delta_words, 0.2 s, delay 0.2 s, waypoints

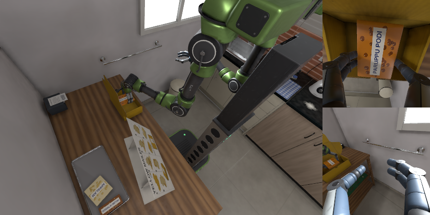R 213 708 994, -90 31 30, 31 0 95, 50, tips 0 -34 145, 12 33 147, -12 33 146. L -169 896 706, -6 100 -5, -58 0 81, 80, tips 0 49 145, 12 -48 146, -12 -49 147. Base. Camera 1834, 9 81 58, 99 -11 0

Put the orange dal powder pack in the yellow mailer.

R near 1 close 1t500500500i500500500m500500500 L right 1 down 60 near 1 tipaway 0 close 14t500488500i500514499m500506500 B500500500
